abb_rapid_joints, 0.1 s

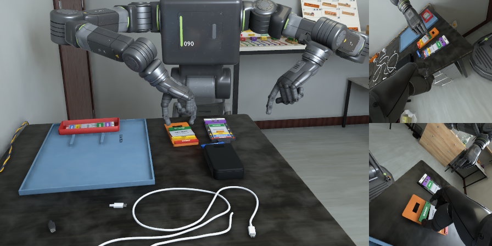R joints 101 36 -100 96 118 -54 -53, 472 -49 786, 0 0 -100, -20 98 0, 33, tips 15 13 125, 15 80 125, 6 44 74, -10 40 66, -22 39 59. L joints 65 62 -47 107 95 -80 -35, 464 265 822, -3 11 -99, -29 95 11, 0, tips 33 -77 94, 28 -109 121, 6 -41 64, -10 -37 59, -22 -37 55. Torso joints 169. Base. Camera 1502 32 1161, -94 -6 -35, -6 100 -1
T_ROB_R: MoveAbsJ [100.7,35.6,-100.3,95.8,118.3,-53.9,-53.4], vmax, fine, tool0;
T_ROB_R: g_MoveTo 33.5;
T_ROB_R: Set_thumb [14.8,13.3,124.6];
T_ROB_R: Set_index [14.8,79.9,125.1];
T_ROB_R: Set_middle [6.2,43.7,74.5];
T_ROB_R: Set_ring [-9.7,40.1,65.8];
T_ROB_R: Set_little [-21.5,39.5,59.3];
T_ROB_L: MoveAbsJ [65.3,62.4,-46.5,107.0,95.2,-79.8,-35.3], vmax, fine, tool0;
T_ROB_L: g_MoveTo 0.0;
T_ROB_L: Set_thumb [33.2,-77.4,94.5];
T_ROB_L: Set_index [28.4,-109.4,121.3];
T_ROB_L: Set_middle [5.6,-40.5,64.2];
T_ROB_L: Set_ring [-9.8,-37.2,58.9];
T_ROB_L: Set_little [-22.1,-37.5,54.6];
Set_torso [169.3];
Set_base [0.0,0.0,0.0];

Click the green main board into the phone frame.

T_ROB_R: MoveAbsJ [99.3,35.2,-100.5,95.1,117.7,-53.5,-54.5], vmax, fine, tool0;
T_ROB_R: Set_thumb [14.8,13.1,124.4];
T_ROB_R: Set_index [14.8,80.1,125.1];
T_ROB_R: Set_middle [6.3,43.7,74.6];
T_ROB_R: Set_little [-21.2,39.6,59.0];
T_ROB_L: Set_thumb [33.3,-77.6,94.4];
T_ROB_L: Set_index [28.3,-109.5,121.3];
T_ROB_L: Set_middle [5.7,-40.3,64.7];
T_ROB_L: Set_ring [-9.7,-37.2,59.5];
T_ROB_L: Set_little [-21.6,-37.5,54.6];
